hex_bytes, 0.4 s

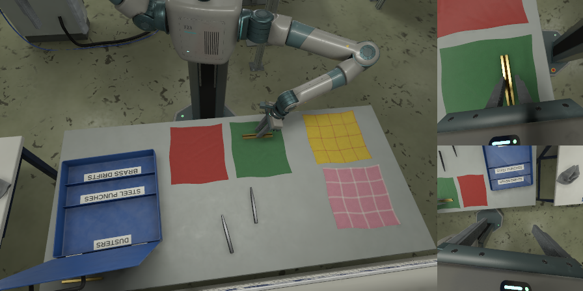R -440 554 665, 0 100 0, -99 0 11, 128. L 239 1135 654, -31 95 -3, -10 0 99, 28. Base. Camera 2045, 3 89 45, 100 -4 0

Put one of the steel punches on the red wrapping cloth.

8008008008008008000008937FF626800800800BFA800800800
